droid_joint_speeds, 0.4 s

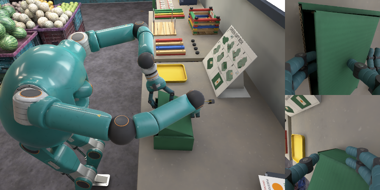R joints 103 36 -71 57 -63 55 -65, 659 60 113, 10 69 -72, 16 -72 -67, 48, tips 0 -33 145, 12 32 147, -12 32 147. L joints 109 54 -76 113 -106 77 88, 519 46 122, 35 -13 -93, 94 5 35, 52, tips 0 35 145, 12 -35 147, -12 -34 147. Torso joints 405. Base. Camera 535 -711 790, -12 77 -63, 99 12 -4

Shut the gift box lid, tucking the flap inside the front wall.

[0.00, 0.00, 0.00, 0.00, 0.00, 0.00, 0.00, 0.62, 0.000, 0.000, 0.000, 0.000, 0.000, 0.000, 0.000, 0.000, 0.000, 0.00, -0.01, 0.01, -0.06, 0.09, 0.01, -0.07, 0.59, 0.000, 0.006, 0.002, 0.000, -0.006, 0.000, 0.000, -0.007, 0.002, 0.000, 0.000, 0.000, 0.000]
